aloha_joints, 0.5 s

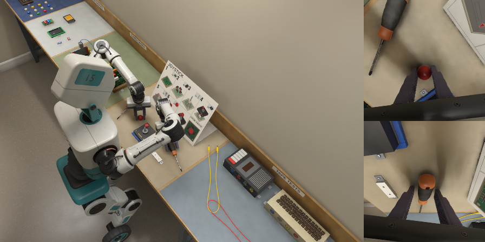R joints 113 10 -124 95 -70 94 -5, 411 -171 19, -11 -54 -84, 98 -21 0, 50. L joints 111 32 -110 120 -79 74 147, 362 105 17, 0 0 -100, 90 -44 0, 33. Torso joints 288. Base. Camera -99 -915 1483, 36 48 -80, 83 -55 5
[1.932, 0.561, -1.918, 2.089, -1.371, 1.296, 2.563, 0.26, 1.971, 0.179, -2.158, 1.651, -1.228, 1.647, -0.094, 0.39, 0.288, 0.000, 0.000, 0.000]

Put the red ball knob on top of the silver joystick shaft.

[1.947, 0.562, -1.902, 2.088, -1.348, 1.313, 2.550, 0.20, 2.049, 0.230, -2.127, 1.719, -1.212, 1.647, -0.016, 0.39, 0.288, 0.000, 0.000, 0.000]
